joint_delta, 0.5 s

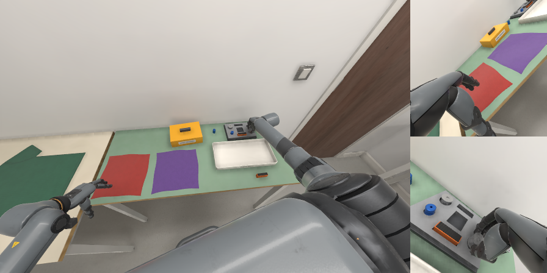R joints 13 43 -12 64 37 -38 14, 588 -546 48, 3 -1 -100, 96 -26 3, 21, tips 17 27 123, 25 66 125, 6 64 124, -14 43 56. L joints -22 58 -8 125 48 -48 1, 429 327 129, -1 1 -100, -90 44 1, 96, tips 17 13 122, 29 -106 123, 6 -107 125, -13 -41 67. Torso joints 770. Base. Camera 121 -28 739, 59 -23 -78, -36 -93 0

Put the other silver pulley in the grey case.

R506492495479501514493485t502512497i499492498m500494498r500500500 L501500499500499499501500t500500500m500500500r500500500 B500500500
